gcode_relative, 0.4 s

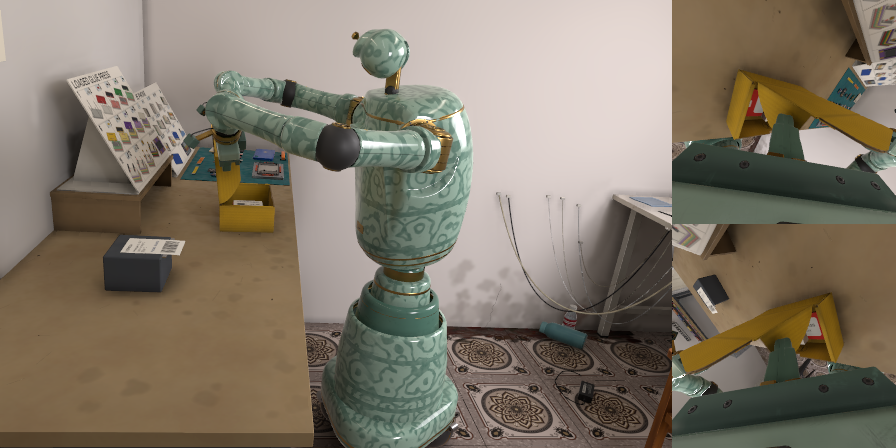R 528 -166 182, 6 64 -76, -25 -73 -63, 0. L 551 54 178, -7 -63 -77, 9 -77 63, 0. Base. Camera 681 1431 528, -28 -90 -33, -96 27 9

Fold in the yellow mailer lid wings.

T1 G91 G1 X-3.2 Y-22.7 Z2.4
T2 G91 G1 X1.1 Y24.2 Z3.0
